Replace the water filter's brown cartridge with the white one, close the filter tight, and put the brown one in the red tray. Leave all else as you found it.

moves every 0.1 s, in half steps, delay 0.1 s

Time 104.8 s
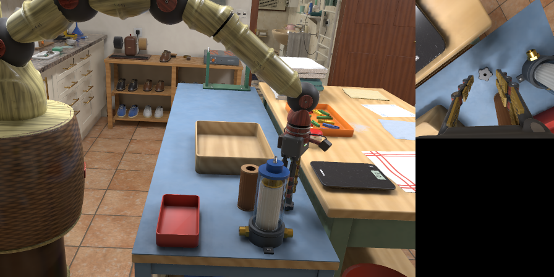C522 R566632486500600500447500415059e476507488

hold
R494510499500502500500
R492524499
R492532499500502500500
R498528502500502498500
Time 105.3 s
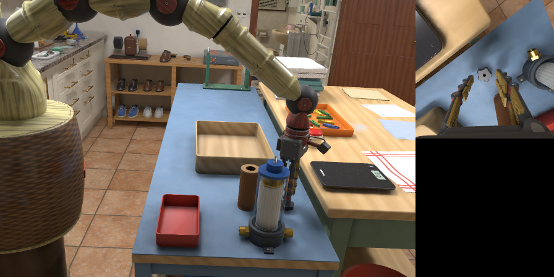C522 R565634486499600500447500415059e476509488

R498524502
R496518502
R496506500
hold
hold
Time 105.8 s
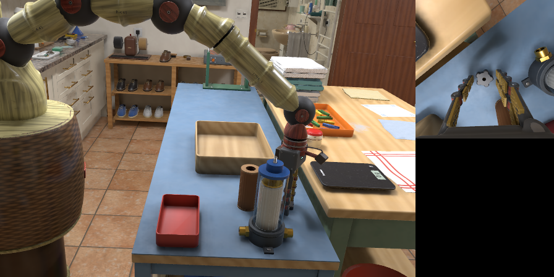C522 R565641486500600500446500416059e477513488

R498496502
R498496502498500500472
hold
hold
hold
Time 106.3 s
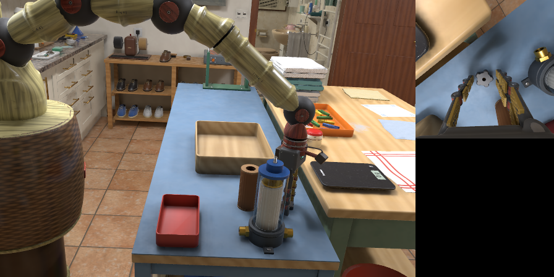C522 R565641486500600500446500416056e477513488

hold
hold
hold
hold
hold
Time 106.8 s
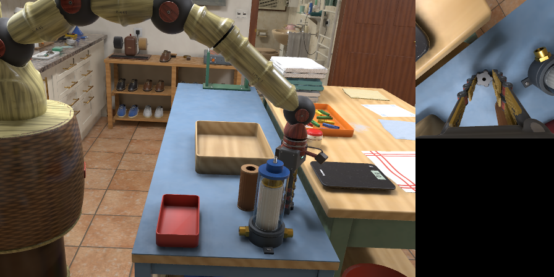C522 R565641485500600500446500416040e477513488

hold
R498494502
R498480502
R498460502
R496434500
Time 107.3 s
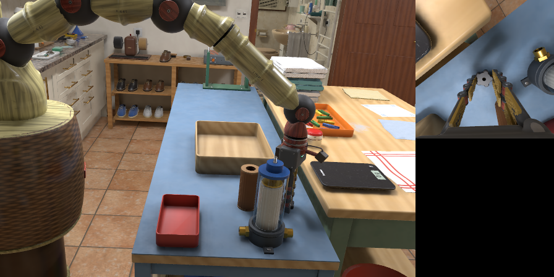C522 R565640486500600500446500416040e477512488

R496418500
R498400500
R498392500
R493390491
R486392479
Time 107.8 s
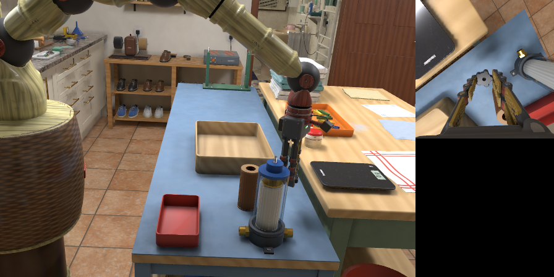C522 R565616485501600500446500416040e472498488

R477400464
R468406449
R463416441
R460420432500498502500
R456428428
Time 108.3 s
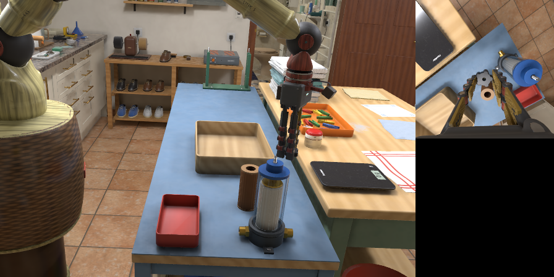C522 R559594475501600500446500416040e463480483

R454436424
R454448426
R458460432
R465478445500498500500
R475494460
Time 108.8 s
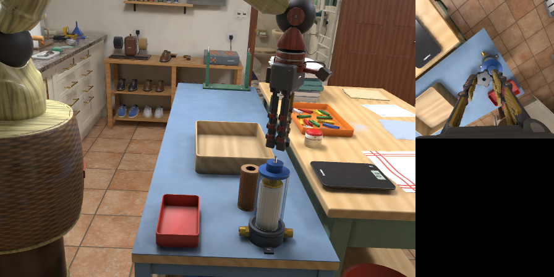C522 R547579454501600500447500415040e453469475

R484510481
R493514493
R496510502
hold
hold
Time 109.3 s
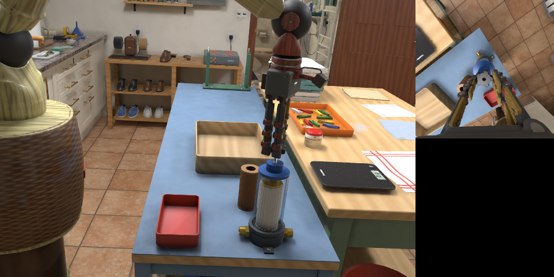C522 R545582450500600500447500415040e451468472

hold
R498496500
R498500500
R498502502
R496504502
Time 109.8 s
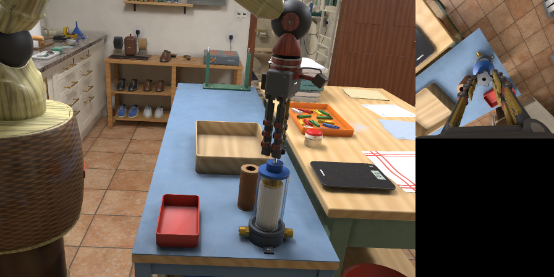C522 R545582450500600500447500415040e451468472

R496506502
R496508502
R498508502
R498508502
R498506502
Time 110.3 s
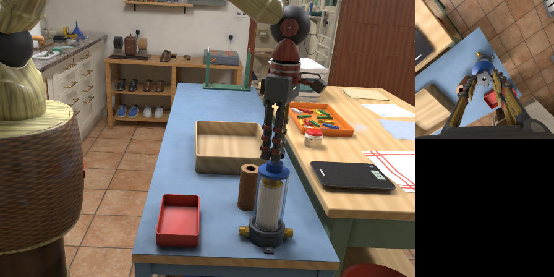C522 R545585450500600500447500415040e452469472

R496502502
hold
hold
R496498502500544500500
R496498502500590500500
R496498502500610500500
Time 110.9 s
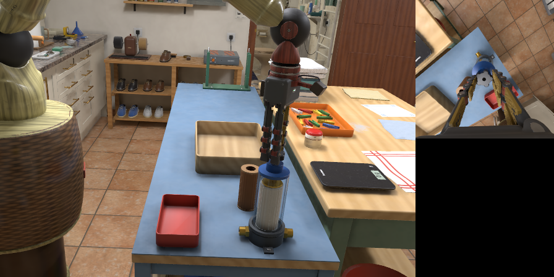C522 R545586450500600500445500416040e453470472

R496498500500610500500
R496496500500610500500
R494496499500610500500
R494496499500612498500
R494496499500612498500
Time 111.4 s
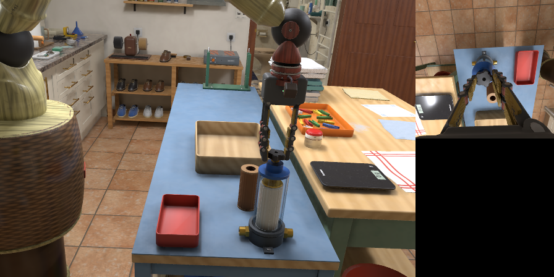C522 R545586451500600500400500510040e453470472

R492496499500610498500
R492496499500610498500
R492496499500612498500
R490496501500612500500
R490496501500610500500
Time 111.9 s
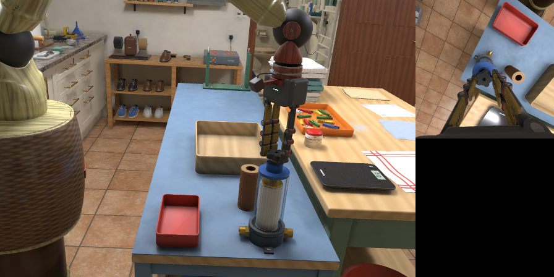C522 R546586451500600500456500590040e453470472

R490496501500610500500
R490496503500610500500
R490496503500612502500
R490496503502612502500
R490496503502610502500
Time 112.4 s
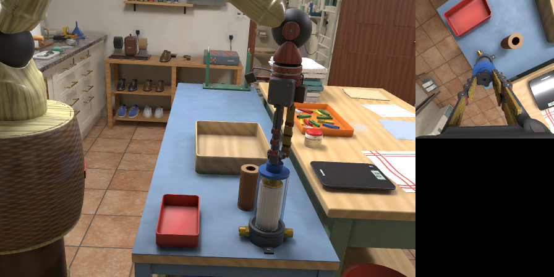C522 R546586450501600500552500585040e453470472

R492496505502610502500
R492496505502610500500
R492496505502610500500
R492498505502610500500
R494498505502612498500
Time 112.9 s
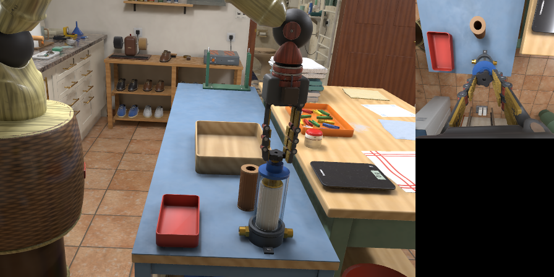C522 R546586450500600499599500511040e453470472

R494498505502612498500
R494496505502610498500
R496496506502610498500
R495496506502610498500
R495496506500604498500
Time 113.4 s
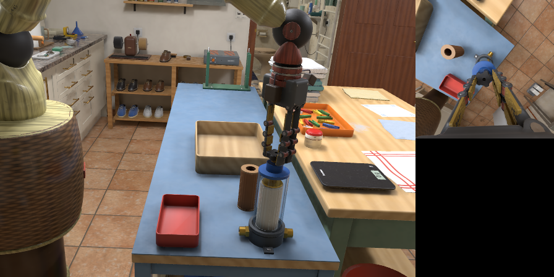C522 R545586450499600500554500416040e453471472

R496496504500566498500
R498496504
hold
hold
R498496502500500500500
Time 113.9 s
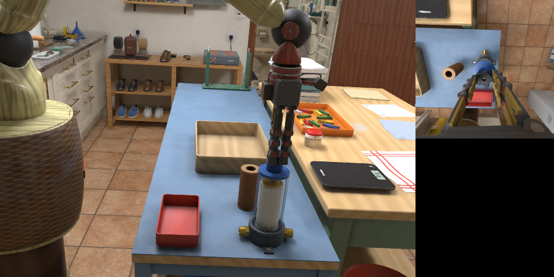C522 R545586450500600500507500400040e453471472

hold
hold
hold
R498496502500500500514
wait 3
R496496500
hold
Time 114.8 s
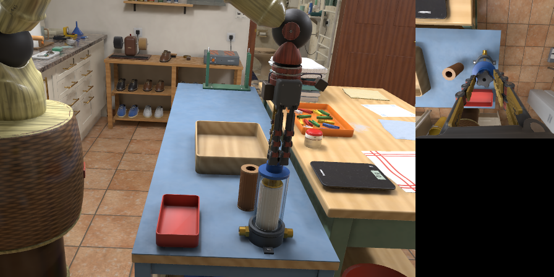C522 R545586450500600500507500400050e453471472

R496496502500484498500
R498496504500442498500
R498496504498406500500
R498494504498392500500
R498496504500390500500
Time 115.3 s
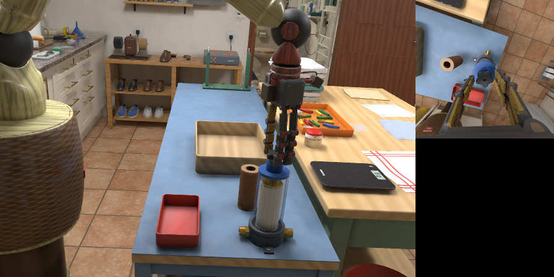C522 R545586450500600500543500410054e453471472

R498496502500388500500
R496496502500388502500
R496494502500390500500
R498496502500390500500
R496496502498390500500
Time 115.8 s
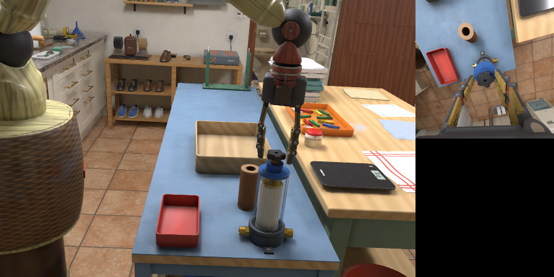C522 R545586450500600501599500489054e453471472

R496496502498390500500
R496496502500390500500
R496496502500390500500
R498496502500390500500
R498496502498390500500
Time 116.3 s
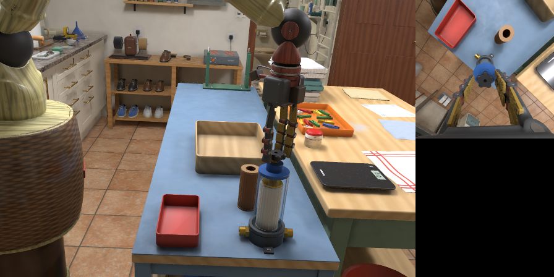C522 R545586450500600500562500578054e453470472

R498496500498390500500
R496496500500390502500
R496496500500390502500
R498498502500390500500
R498496502500390498500
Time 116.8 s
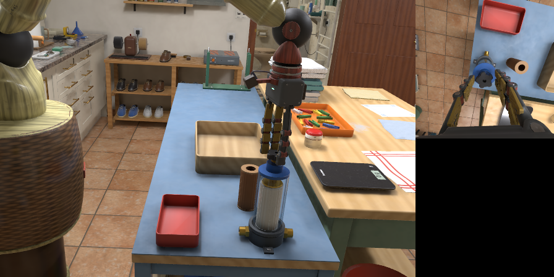C522 R545586450499600500467500594054e453471472

R498496502498390500500
R498496502498390500500
R498496504500390500500
R498496502500390500500
R498496502500390500500
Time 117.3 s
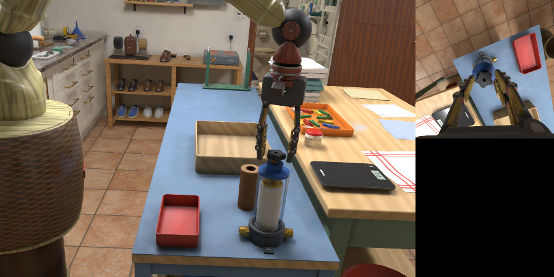C522 R545586450500600500403500523054e453471472

R498496502500390500500
R496496502500390500500
R496496504500388500500
R496496504500406500500
R498496502500448500500
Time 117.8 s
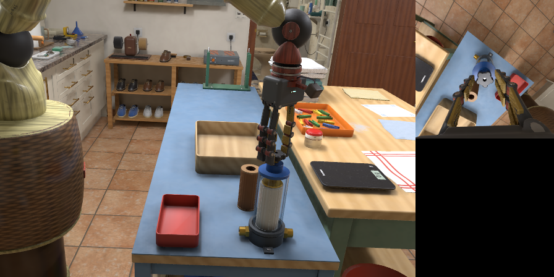C522 R545586451500600500429500429054e453471472

hold
hold
hold
R496494502500500498474
hold
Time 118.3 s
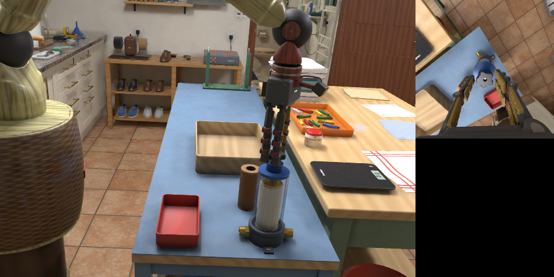C522 R545586451500600500447500415054e453471472

hold
hold
hold
hold
hold
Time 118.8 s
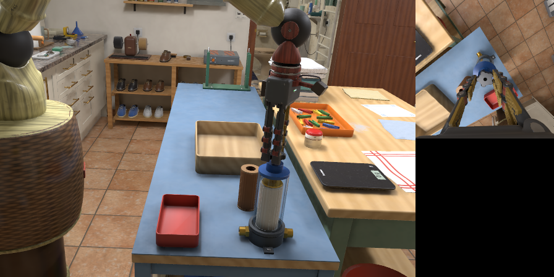C522 R545586451500600500447500415042e453470472

hold
hold
hold
R498498502498516500500
R498498500500558500500
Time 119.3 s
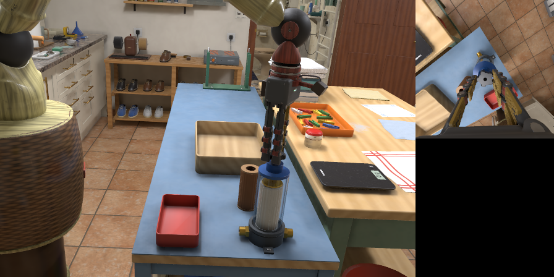C522 R545586451500600500447501415041e453470472

R498498500500594500500
R498498500500608500500
R496498498500612500500
R496498498500612500500
R494498497500610500500
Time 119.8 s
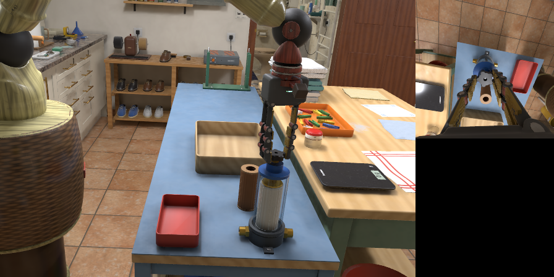C522 R546586451500600500401500486041e453471472

R494498497500610500500
R492498497500610500500
R490498497500610500500
R490498499500610500500
R490498499500612500500
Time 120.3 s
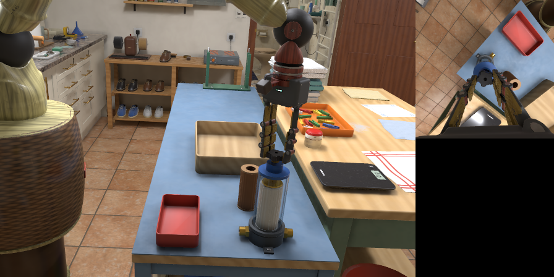C522 R546586450500600500435500576041e453471472

R488498499500612498500
R488498501500610498500
R488498501500610500500
R488498503502610502500
R488498503502610500500
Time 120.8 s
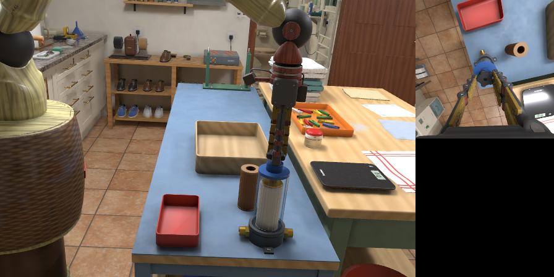C522 R546586450500600500531500595041e453470472

R488498505502610500500
R490498505502610500500
R489498507502610500500
R491498507502610500500
R491498507502610498500
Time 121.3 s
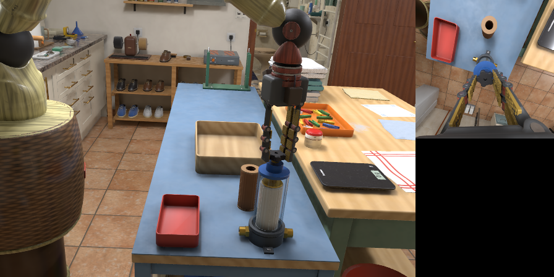C522 R545586450500600499597501525041e453470472

R493498507502610498500
R493498507502612498500
R495498508502612498500
R495498508502610498500
R496498506500610498500
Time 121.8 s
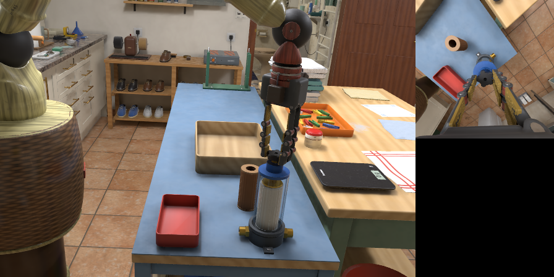C522 R545586450499600500572501431041e453471472

R497498506500610498500
R497498506500594498500
R498498504500552498500
hold
hold
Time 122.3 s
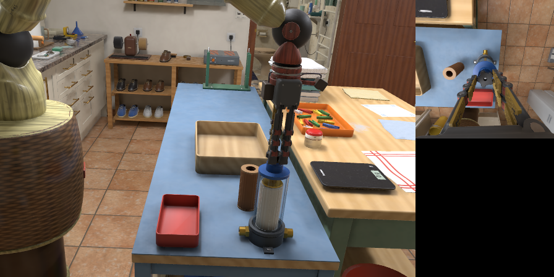C522 R545586450499600500508500400041e453471472

R498496504500500498513
hold
hold
hold
hold
R496496500
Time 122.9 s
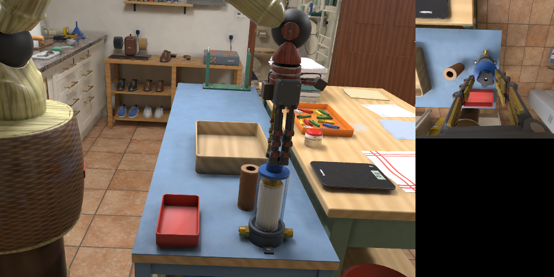C522 R545586451500600500507500400054e453471472

R496496500500498500500
R496496502498464500500
R498496502498420500500
R496496502500396500500
R496496500500390500500
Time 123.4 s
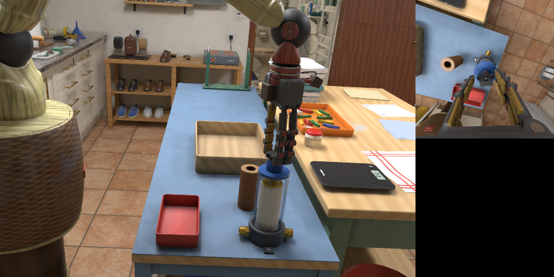C522 R545586451500600500543500410054e453470473

R496496500500390500500
R496496500500390500500
R498496500500390500500
R498496500500390500500
R498496502500390500500
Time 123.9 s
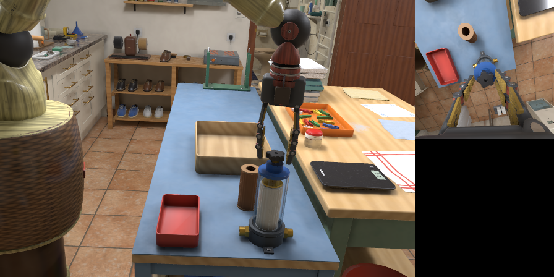C522 R545586450500600500599500489054e453470472

R498496502498390500500
R498496502498390500500
R496496502500388500500
R496496502500388502500
R498496500500390500500
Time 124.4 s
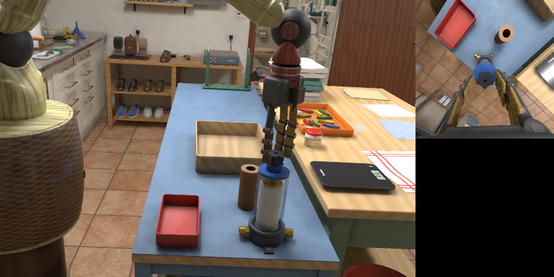C522 R545586450500600500562500578054e453471472

R498496502500390500500
R496496502498390500500
R496496502498390500500
R498496502500390500500
R498496502500390500500
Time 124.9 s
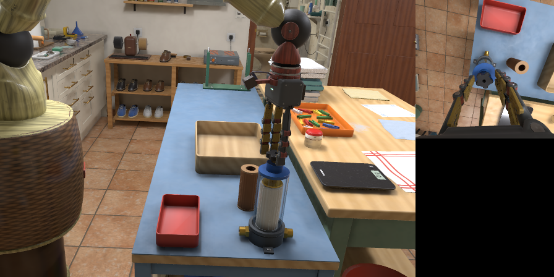C522 R545586450500600500467500594054e453470472

R498496502500390500500
R496496502498390500500
R496496502498390500500
R496496502500390500500
R496496500500390500500
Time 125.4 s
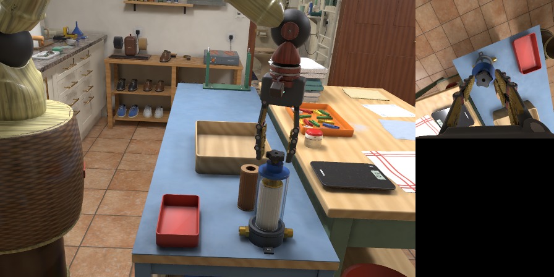C522 R545586451500600500403500522054e453470472

R496496500500390500500
R496496500500390500500
R498496500500390500500
R498496500500392500500
R498496502500426500500
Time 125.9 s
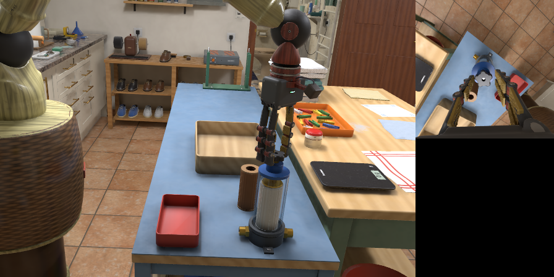C522 R545586450500600500429500430054e453470472

R498496502500468500500
hold
R496496502
R496496502498502498474
hold
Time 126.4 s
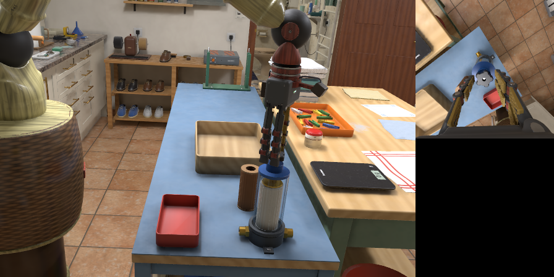C522 R545586450500600500448500415054e453471472

R496496502500500500500
hold
hold
R498496500
hold
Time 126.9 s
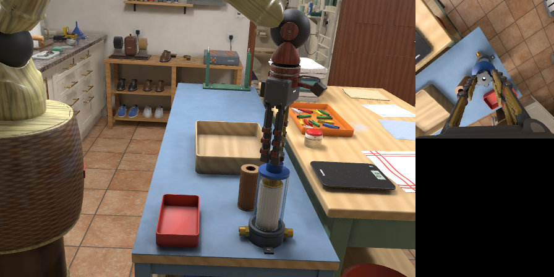C522 R545586450500600500448500415041e453470472

hold
R498496500500504500500
R498496500500536500500
R498496502500578500500
R496496502500604498500
